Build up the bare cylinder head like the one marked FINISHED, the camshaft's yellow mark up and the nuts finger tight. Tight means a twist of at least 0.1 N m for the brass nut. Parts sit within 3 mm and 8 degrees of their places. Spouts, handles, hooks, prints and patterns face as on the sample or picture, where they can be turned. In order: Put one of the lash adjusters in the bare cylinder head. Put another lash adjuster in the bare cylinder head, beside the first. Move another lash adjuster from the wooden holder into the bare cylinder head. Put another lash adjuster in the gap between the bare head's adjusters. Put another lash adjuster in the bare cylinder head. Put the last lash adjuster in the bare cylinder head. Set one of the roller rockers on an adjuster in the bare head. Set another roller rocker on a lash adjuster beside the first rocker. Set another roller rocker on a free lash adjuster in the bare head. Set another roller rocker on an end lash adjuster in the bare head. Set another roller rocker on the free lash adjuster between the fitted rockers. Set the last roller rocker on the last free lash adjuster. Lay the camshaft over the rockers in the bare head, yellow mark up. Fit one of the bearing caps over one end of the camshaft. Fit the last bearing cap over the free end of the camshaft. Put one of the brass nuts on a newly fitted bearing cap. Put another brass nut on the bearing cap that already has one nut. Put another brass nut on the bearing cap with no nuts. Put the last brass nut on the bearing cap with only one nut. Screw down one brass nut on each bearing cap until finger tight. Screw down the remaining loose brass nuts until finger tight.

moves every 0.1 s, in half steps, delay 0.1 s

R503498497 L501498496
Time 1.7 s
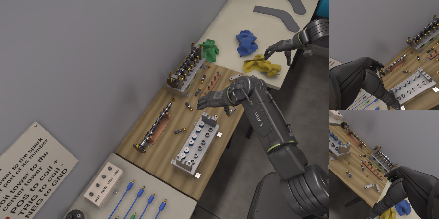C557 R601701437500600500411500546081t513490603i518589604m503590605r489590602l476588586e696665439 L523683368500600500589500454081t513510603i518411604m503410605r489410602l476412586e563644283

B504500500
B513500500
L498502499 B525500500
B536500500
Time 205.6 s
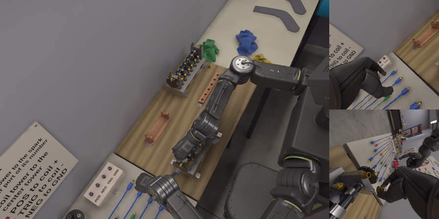C557 R487732346457586526447500415002t513530604i513550605m506537553r492535548l482534544e557691418 L459724312500600501584501445020t513483604i513438605m506464562r491466556l482467550e531687245

R506510502
R506510502496500502500
R504510501
R504510501
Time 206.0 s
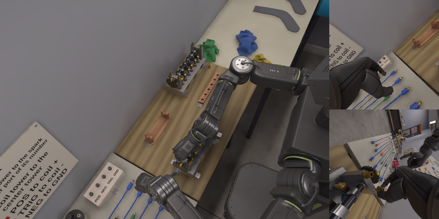C557 R487734346457587525447498415002t513530604i513550605m506537553r492535548l482534544e557692419 L459724312500600501584501445020t513483604i513438605m506464562r491466556l482467550e530687245

R504510501
R504510501
hold
hold
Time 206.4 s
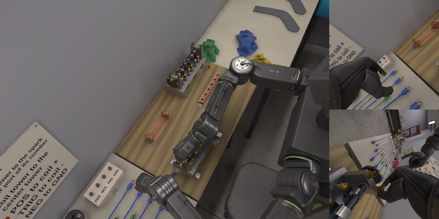C557 R487736346456587525448498415002t513530604i513550605m506537553r492535548l482534544e557693419 L459724312500600501584501445020t513483604i513438605m506464562r491466556l482467550e531687245

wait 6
R505500504t501506498i501494498
Rt500501500i500499500
R503502503t500499500i500501500
Rt500498500i500501500
R502500501t500497500i500501500
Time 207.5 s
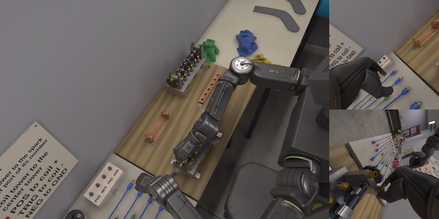C557 R487737346456587525448498415003t513529604i513552605m506537553r492535548l482534544e557693419 L459724312499600501584501445020t513483604i513438605m506464562r491466556l482467550e531687245

R504494501t500497500i500502500
R504482501t500492500i500507500m500500502r500500502l500500501
R506468502m500499506r500499503l500499504
R511458514500500497500t500494500i500504500
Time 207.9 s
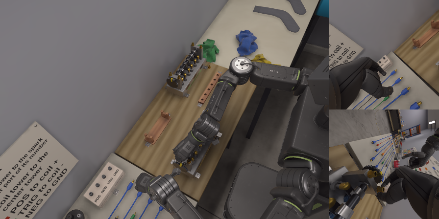C557 R487736346456587525448498415008t513525604i513555605m506537554r492535548l482534544e557693419 L459724312500600501584501445020t513483604i513438605m506464562r491466556l482467550e530687245

R519456531497500495500m500500505r500499505
R535468562496500492500m500500504
R550482587495502491500m500500502l500500501e540488584
R562494607494502488500m500500502r500500502l500500501e553496600
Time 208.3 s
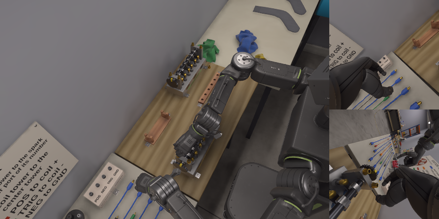C557 R490730351459588524447498415016t512520604i513559605m506536560r492533553l482533547e560690424 L459724312500600501584501445020t513483604i513438605m506464562r491466556l482467550e530687245

R567496614493502487500l500500501e563498603
R567498614493502487500l501500501e572506602
R569498612493502487500l501500502e577504593
R567498614493500487500
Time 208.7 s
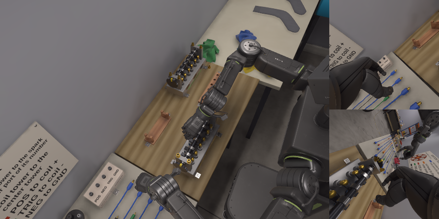C557 R501729369465591520446498416016t512520604i513559605m506536562r492533555l482533549e570689442 L459724312500600501584501445020t513483604i513438605m506464562r491466556l482467550e531687245

R569500615493500487500l500500501
R569500615493502487500
R569500615493502487500
R567498614493502487500
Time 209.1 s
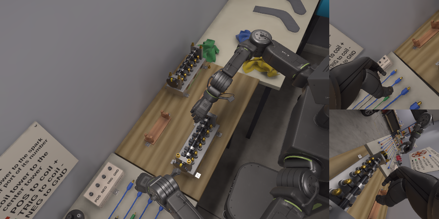C557 R512729389471594516446498416016t512520604i513559605m506536562r492533555l482533550e585691457 L459724312500600501584501445020t513483604i513438605m506464562r491466556l482467550e531687245

R567500614493502487500e601510551
R566506615493502487500e600512542
R567514614493500487500e602516536
R566526613493500487500e594522527
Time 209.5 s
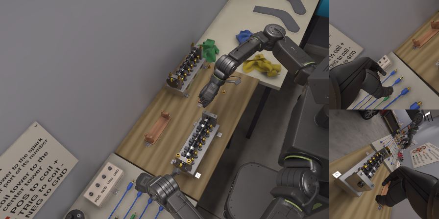C557 R523729408478597513445498417016t512520604i513559605m506536562r492533555l482533550e603693467 L459724312500600501584501445020t513483604i513438605m506464562r491466556l482467550e531687245

R564536608493502487500e589524521
R561550606494502485500e583522516
R557562601493502487500
R555572594493502487500
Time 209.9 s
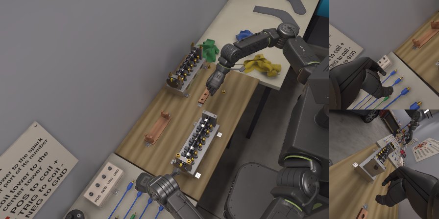C557 R534735426486599508444499417016t512520604i513559605m506536562r492533555l482533550e620697471 L459724312499600501584501445020t513483604i513438605m506464562r491466556l482467550e531687245

R553580590494502488500
R552582588494500488500
R550580584494500488500
R545572575495502491500
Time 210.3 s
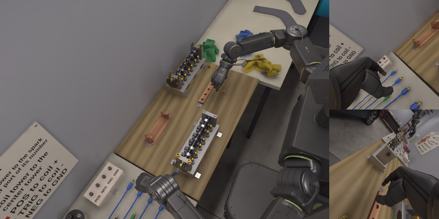C557 R543748442493600504444500417016t512520604i513559605m506536562r492533555l482533550e630702472 L459724312499600501584501445020t513483604i513438605m506464562r491466556l482467550e531687245

R538560561496502492500
R528544545498502493500
R519528528
R510514516500500497500
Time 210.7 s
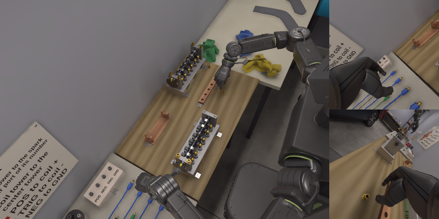C557 R550759454498600501443500418016t512520604i513559605m506536562r492533555l482533550e635705471 L459724312499600501584501445020t513483604i513438605m506464562r491466556l482467550e531687245

hold
hold
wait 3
R501500498
R500500497
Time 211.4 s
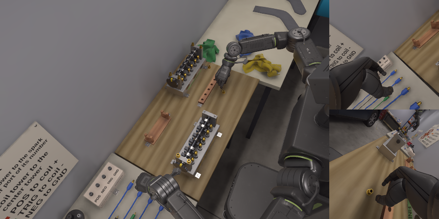C557 R551761456500600501443500418016t512520604i513559605m506536562r492533555l482533550e635705471 L459724312499600501584501445020t513483604i513438605m506464562r491466556l482467550e530687245

hold
hold
R501498498
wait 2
R505512497
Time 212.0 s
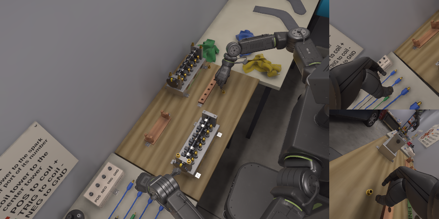C557 R551761456500600501443500418016t512520604i513559605m506536562r492533555l482533550e635705471 L459724312499600501584501445020t513483604i513438605m506464562r491466556l482467550e530687245

R508524493500498500500
R511536493
R512538492e497502500
R509536492e497502500
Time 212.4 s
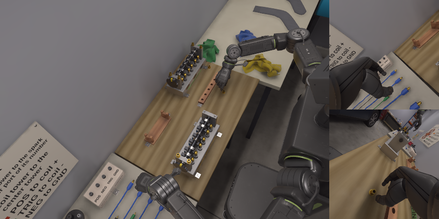C557 R552765455500600500444500417016t512520604i513559605m506536562r492533555l482533550e635706471 L459724312499600501584501445020t513483604i513438605m506464562r491466556l482467550e530687245

R507532495
R505528497
R504524498
R501516498
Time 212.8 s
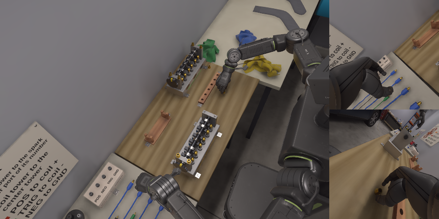C557 R553771454500600501444500417016t512520604i513559605m506536562r492533555l482533550e635707471 L459724312499600501584501445020t513483604i513438605m506464562r491466556l482467550e530688245

hold
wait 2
R503498500t500502500i500497500
Rt500505500i500495500
Ri500495500
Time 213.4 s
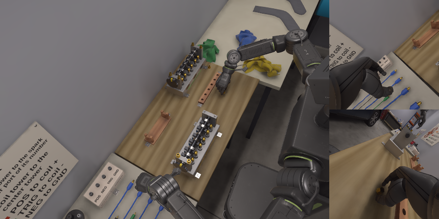C557 R553773454500600501444500417015t512520604i513559605m506536562r492533555l482533550e634708471 L459724312499600501584501445020t513483604i513438605m506464562r491466556l482467550e530688245

Rt500504500i500495500
Rt500504500i500495500
Ri500495500
Rt500504500i500494500
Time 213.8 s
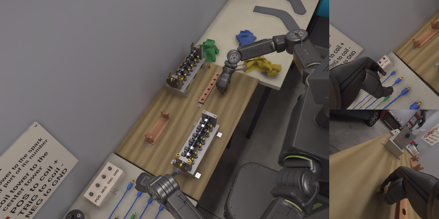C557 R553773454500600501444500417007t513525604i513553606m506536562r492533555l482533550e634708471 L459724312499600501584501445020t513483604i513438605m506464562r491466556l482467550e530688245

Rt500504500i501494500
Rt500501499i500497499
Rt500507498i501493497m500500499r500501499l500500499
Rt501512496i502489495m500500497r500500498l500500498
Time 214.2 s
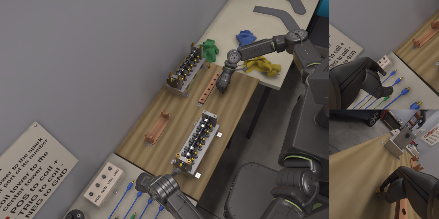C557 R553773454500600501444500417004t512526605i513549606m506536562r492533555l482533550e634708471 L459724312499600501584501445020t513483604i513438605m506464562r491466556l482467550e530688245

Rt501514495i502488495r500500497l501500498
R501496498t502514495m500500497l501500498
R501486498i502488496m500500497r500500498l501501498
R501474496t502513496r500500498
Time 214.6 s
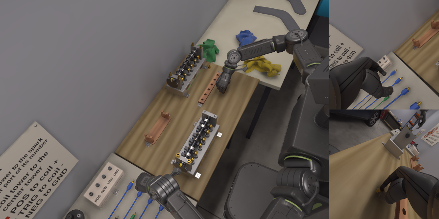C557 R553773454500600501444500417002t512528604i513548605m506537559r492533552l483533548e634708471 L459724312499600501584501445020t513483604i513438605m506464562r491466556l482467550e530688245

R494460479498498499500i502487495m500500497r500500498l500500498
R486450457
R477440433t502512496m500500497r500500498l500500498
R471432415500498500500
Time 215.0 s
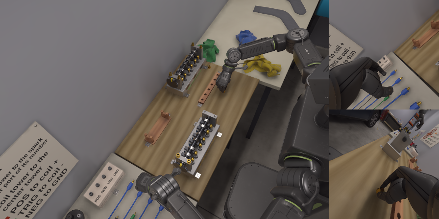C557 R552767451500600500444500417002t512528604i513548605m506537556r492533550l482533546e634706471 L459724312499600501584501445020t513483604i513438605m506464562r491466556l482467550e530688245

R469426405
R468424402499498502500m500501498r499501499l500501499
R467424401499498502500e444478499
R467424401e440474498
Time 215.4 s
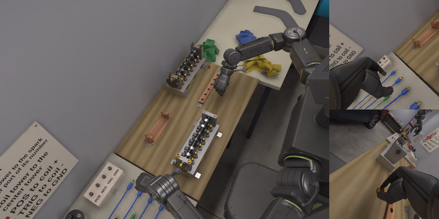C557 R546755436500600500445501417002t513528604i513548605m506537554r492534549l482534544e629704472 L459724312499600501584501445020t513483604i513438605m506464562r491466556l482467550e530688245

R467426401500498500500
R467426401r500501499l500501499
R467424401500498500500
R467424401499498502500
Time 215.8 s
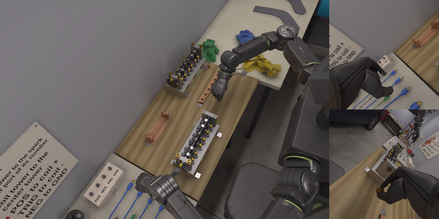C557 R540742419500600501446501416003t513528604i513548605m506538553r491534548l482535544e617699471 L459724312499600501584501445020t513483604i513438605m506464562r491466556l482467550e530688245

R467426401499496502500e418460474
R469432405
R475460420r500501499
R481492441
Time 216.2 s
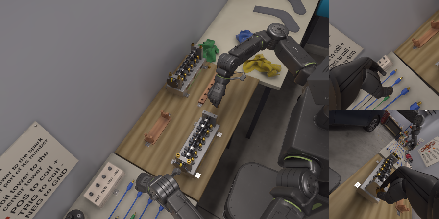C557 R534729402500600501447501415003t513528604i513548605m506538553r492535547l482535543e603693467 L459724312499600501584501445020t513483604i513438605m506464562r491466556l482467550e530688245

R491522467
R499534486
R503528497
hold
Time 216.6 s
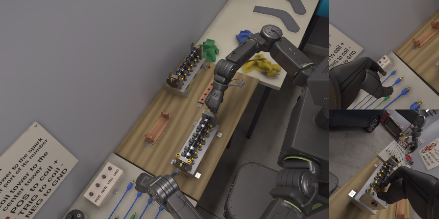C557 R531730394500600501448501415003t513528604i513548605m506538553r492536547l482535543e597693464 L459724312499600501584501445020t513483604i513438605m506464562r491466556l482467550e530688245

hold
hold
hold
hold
hold
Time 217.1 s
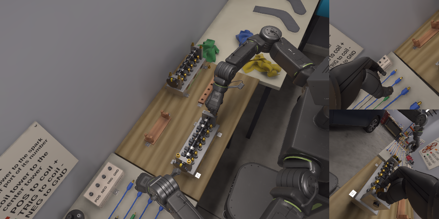C557 R531733394500600500448500415003t513528604i513548605m506538553r492536547l482535543e597694464 L459724312500600501584501445020t513483604i513438605m506464562r491466556l482467550e531688245

hold
R503500503
R505500504
hold
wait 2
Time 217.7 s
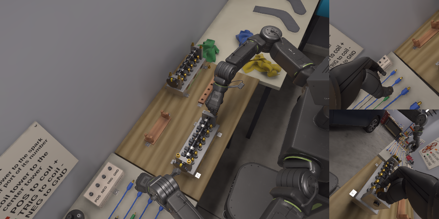C557 R531733394500600500448500415003t513528604i513548605m506538553r492536547l482535543e597694464 L459724312500600501584501445020t513483604i513438605m506464562r491466556l482467550e530688245

hold
R503502500499500502500
R501506498497500503500
R501510498496500505500
R503510500496500505500
R503510500
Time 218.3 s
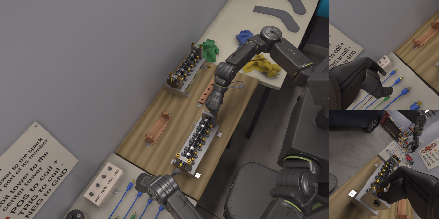C557 R531734394499600499448499415003t513528604i513548605m506538553r492536547l482535543e597695464 L459724312500600501584501445020t513483604i513438605m506464562r491466556l482467550e530688245

R503510500
R503510500
R503508500
R503506500
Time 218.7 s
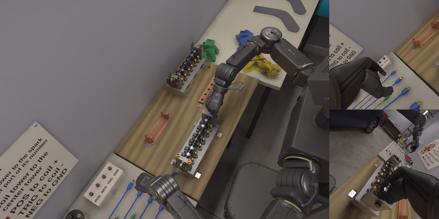C557 R531736394497600498448497415003t513528604i513548605m506538553r492536547l482535543e598696465 L459724312499600501584501445020t513483604i513438605m506464562r491466556l482467550e530688245

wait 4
Rt502510497i502491497
R503502500t500503499i500497499
Rt500499500i500501500
Rt500499500
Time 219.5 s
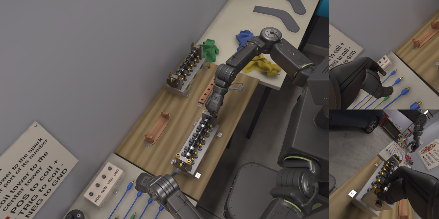C557 R531736394497600498448497415004t513527604i513548605m506538553r492536547l482535543e598697465 L459724312499600501584501445020t513483604i513438605m506464562r491466556l482467550e530688245

R502498501t500498500i500502500
R502496501t500498500i499502500
R502488501t500494500i499508500m500500501r500499501l500499501
R504480501t500495500m500500502r500498503l500500502
R504468501t500498500m500499506r500499505l500499503
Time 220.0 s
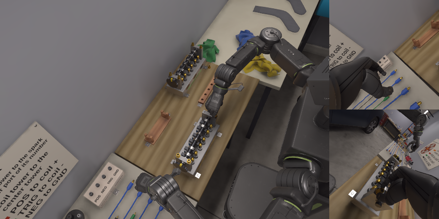C557 R531736394497600498448497415009t513524604i513552605m506538553r492536547l482535543e598696465 L459724312500600501584501445020t513483604i513438605m506464562r491466556l482467550e530688245

R504462501m500499504l501498505
R503460500m500499506r500500502
R503466500m499500504r500500503l500500502
R502478501m499500504l500500501
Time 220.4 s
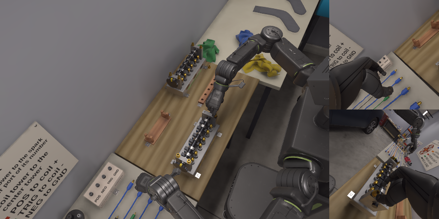C557 R531730394497600498448497415013t513521604i512558605m506537558r492534552l482533548e598694464 L459724312499600501584501445020t513483604i513438605m506464562r491466556l482467550e530688245

Rl500500502
Rm500500502r500500502
hold
hold
hold
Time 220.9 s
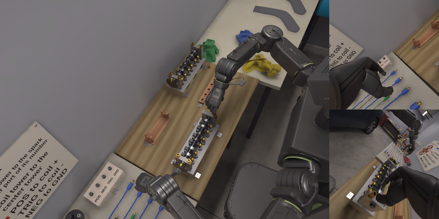C557 R531728394497600498448497415013t513521604i512558605m505536562r492534555l482533550e598693464 L459724312500600501584501445020t513483604i513438605m506464562r491466556l482467550e530688245

hold
Re500492500 Le497490503
Re500488500 L503500500e499486502
Re502484501 Le497480500
Re502484501 Le497478500
Re500482500 Le497472500
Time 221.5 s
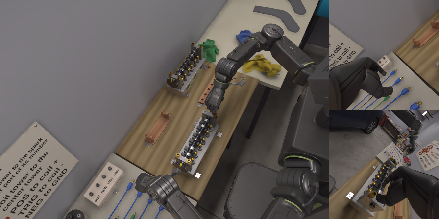C557 R531728394497600498448497415013t513521604i512558605m505536562r492534555l482533550e598691464 L459724312499600501584501445020t513483604i513438605m506464562r491466556l482467550e531687245

R503502500e500482500 Le496470502
Re500480500 Le496466502
Re500476500 Le496462502
Re500474500 Le495460503
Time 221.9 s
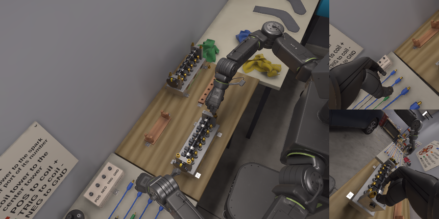C557 R531728394497600498448497415013t513521604i512558605m505536562r492534555l482533550e598688465 L459724312500600501584501445020t513483604i513438605m506464562r491466556l482467550e531682244

R504500501e500472500 Le495456503
Re500472500 L504500501e493454505
Re498472499 Le493452505
Re498472499 Le492450507
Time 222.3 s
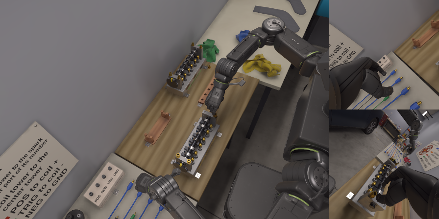C557 R531728394497600498448497415013t513521604i512558605m505536562r492534555l482533550e598683465 L459724312500600501584501445020t513483604i513438605m506464562r491466556l482467550e530675244

Re498472499 Le491452508
Re497474497 Le491456508
Re498478496 Le491460508
Re498476496 Le490458510
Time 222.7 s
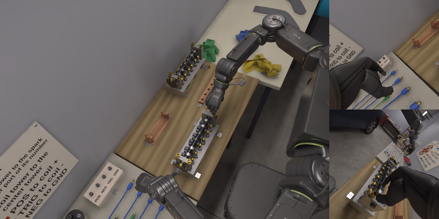C557 R531728394497600498448497415013t513521604i512558605m505536562r492534555l482533550e598678464 L459724312500600501584501445020t513483604i513438605m506464562r491466556l482467550e529667245

Re498474496 Le488454511
Re498472496 Le488454511
R503498500e498474496 L503496500e487456513
Re498478496 Le488462511
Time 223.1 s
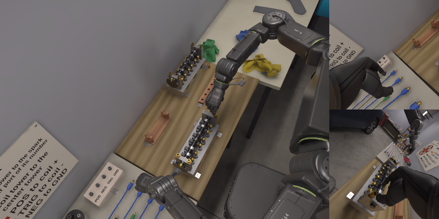C557 R531728394498600498448497415013t513521604i512558605m505536562r492534555l482533550e598674464 L459724312500600501584501445020t513483604i513438605m506464562r491466556l482467550e528659246

Re498482496 Le488468511
hold
Re498490499 Le492482507
R504496501e498492499 Le494486508
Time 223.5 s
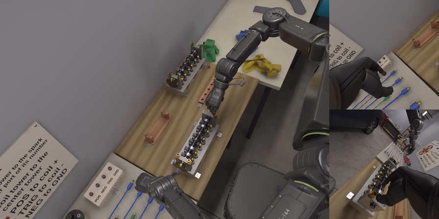C557 R531728394497600498448497415013t513521604i512558605m505536562r492534555l482533550e597670463 L459724312500600501584501445020t513483604i513438605m506464562r491466556l482467550e527653248

Re498492499
hold
hold
hold
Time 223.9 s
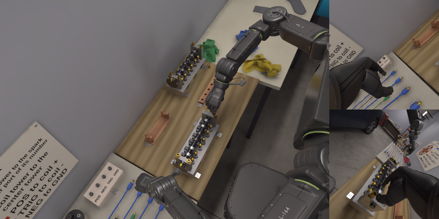C557 R531728394497600498448497415013t513521604i512558605m505536562r492534555l482533550e597669463 L459724312499600501584501445020t513483604i513438605m506464562r491466556l482467550e526651248

R502500501t500499500i500501500
R504502511500506500500t500498500
R504504524500516500500
R508510548500530500500
R509514569500544500500
